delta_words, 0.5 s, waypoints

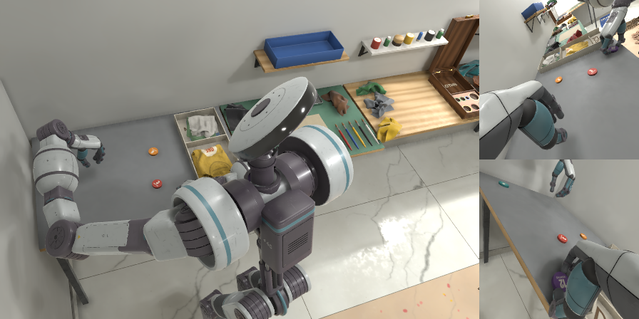R -54 1532 946, -3 100 2, -74 -3 67, 22, tips 24 29 133, 25 88 135, 8 55 81. L -469 1424 1055, -4 100 -4, -74 -6 -67, 22, tips 21 -37 153, 30 -79 155, 6 -79 154. Base. Camera 1531, 8 78 61, 99 -10 0

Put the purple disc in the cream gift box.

R up 18 away 2 tipaway 0 close 1t501500500i500497499m500500503 L left 1 away 1 open 1t500500500i500500500m500500500 B500501500
